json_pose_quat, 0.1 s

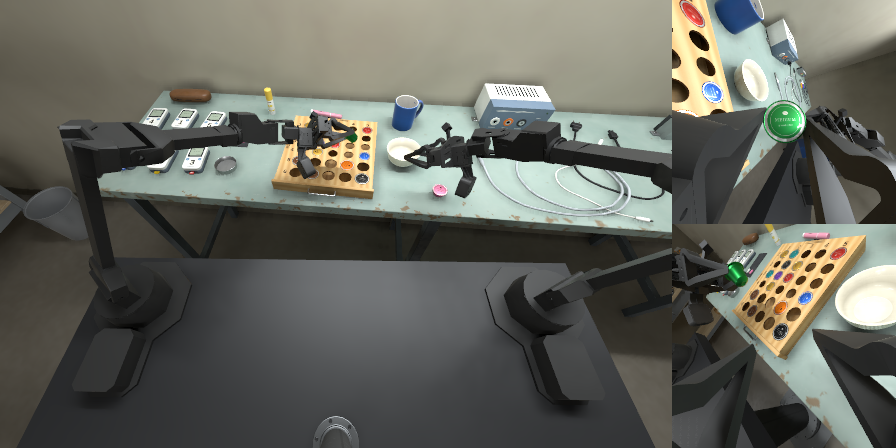R 396 -192 1004, 40 73 -55, 70 -64 -33, 55. L 460 -21 1015, 25 -94 -24, -50 -34 80, 36. Camera -137 1 1493, 55 1 -84, 1 -100 0
{"right": {"position": [0.396, -0.192, 1.004], "rotation": [0.318, -0.834, -0.283, -0.350], "gripper": 0.055}, "left": {"position": [0.460, -0.021, 1.015], "rotation": [0.559, 0.776, -0.134, 0.260], "gripper": 0.036}}

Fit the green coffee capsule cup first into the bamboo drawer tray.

{"right": {"position": [0.396, -0.213, 0.994], "rotation": [0.269, -0.862, -0.285, -0.321], "gripper": 0.058}, "left": {"position": [0.467, -0.021, 1.007], "rotation": [0.511, 0.796, -0.180, 0.271], "gripper": 0.031}}
